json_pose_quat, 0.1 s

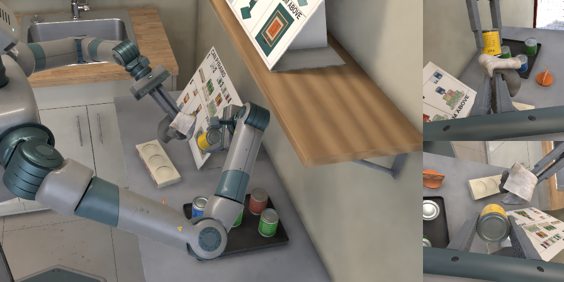R 606 -126 256, -10 64 -76, 46 71 54, 57. L 556 3 273, 37 -69 -62, -92 -34 -17, 9. Base. Camera 7 -1086 1225, 40 64 -65, 87 -49 6
{"right": {"position": [0.606, -0.126, 0.256], "rotation": [0.125, -0.205, -0.915, -0.323], "gripper": 0.057}, "left": {"position": [0.556, 0.003, 0.273], "rotation": [0.182, 0.715, -0.545, 0.399], "gripper": 0.009}, "base": [0.000, 0.000, 0.000]}

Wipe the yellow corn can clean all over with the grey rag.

{"right": {"position": [0.607, -0.126, 0.256], "gripper": 0.047}, "left": {"position": [0.556, 0.004, 0.273], "rotation": [0.180, 0.715, -0.546, 0.398], "gripper": 0.006}}
